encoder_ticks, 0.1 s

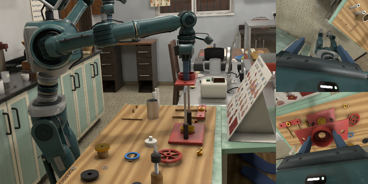R joints 104 45 -101 51 -82 96 -154, 574 -427 1144, 0 0 -100, -35 -94 0, 66. L joints 143 44 -103 114 -46 97 -111, 316 157 1294, 0 0 -100, 0 -100 0, 110. Torso joints 488. Base. Camera 243 -1668 1442, 11 96 -27, 99 -13 -6
3236,2562,903,2630,1114,3145,297,66,3672,2544,879,3347,1527,3155,789,110,488,0,0,2048

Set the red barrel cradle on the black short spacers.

3235,2563,903,2633,1114,3143,300,55,3673,2545,879,3348,1527,3155,789,110,488,0,0,2048
